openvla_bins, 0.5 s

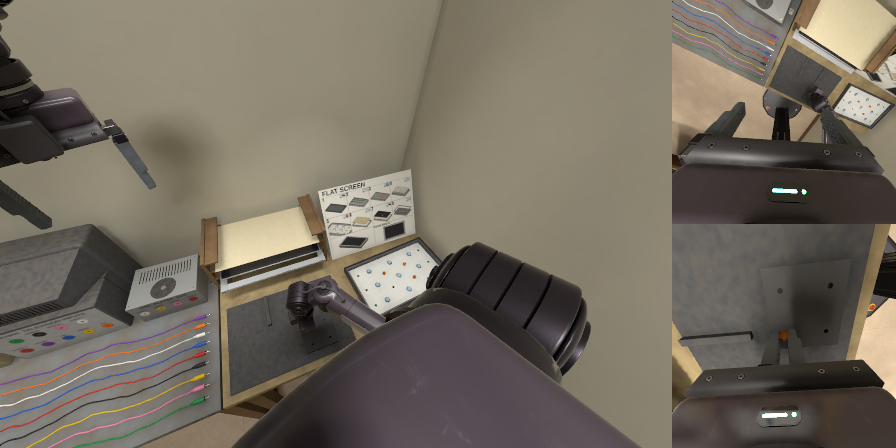R -97 338 754, 0 68 73, 35 69 -64, 11. L -329 -37 310, 0 68 73, 73 -50 46, 110. Base. Head -43 47. Camera 806, 0 -68 -73

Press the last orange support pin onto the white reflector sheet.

181 89 122 128 128 128 0 128 128 128 128 128 128 255 128 128 128 128 128
